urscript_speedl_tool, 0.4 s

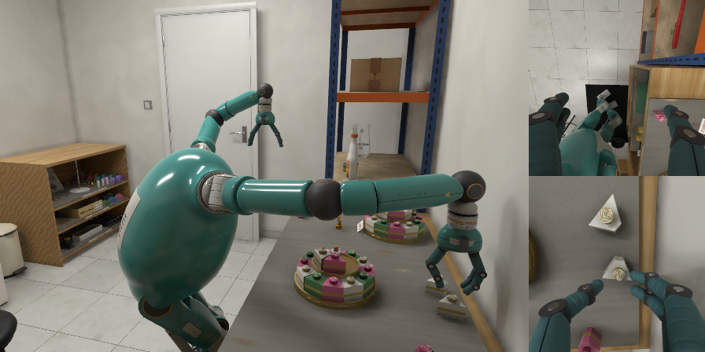R 436 443 709, 1 100 0, 96 -1 -28, 36, tips 0 -27 146, 12 26 147, -12 26 147. L 3 247 1573, 0 100 1, 96 0 -29, 126, tips 0 75 145, 12 -74 147, -12 -74 147. Base. Camera 541, 0 25 97, 100 1 0

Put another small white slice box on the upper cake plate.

speedl(in_tool([0.011, -0.001, 0.027, 0.02, -0.01, -0.07]), a=5) # right
rq_move(182) # right
set_thumb([0.000, 0.000, 0.000]) # right
set_index([0.000, 0.000, 0.000]) # right
set_middle([0.000, 0.000, 0.000]) # right
speedl(in_tool([0.000, 0.000, 0.000, 0.00, 0.00, 0.00]), a=5) # left
rq_move(0) # left
set_thumb([0.000, 0.000, 0.000]) # left
set_index([0.000, 0.000, 0.000]) # left
set_middle([0.000, 0.000, 0.000]) # left
set_base([0.000, 0.000, 0.000])
